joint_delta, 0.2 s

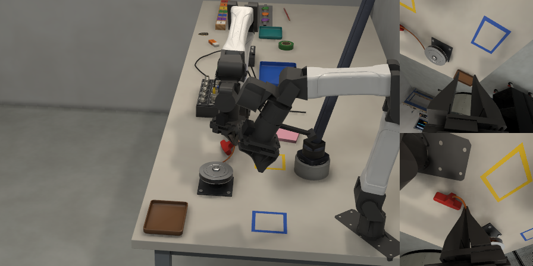R joints 47 -27 141 59 89 23, 139 -188 47, 7 9 -99, -41 91 5, 2. L joints 39 -9 105 61 84 16, 263 98 161, 24 -33 -91, 43 88 -20, 30. Camera 1140 1211 1037, -46 -74 -49, -85 53 1

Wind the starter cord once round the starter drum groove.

R572506515477501503498
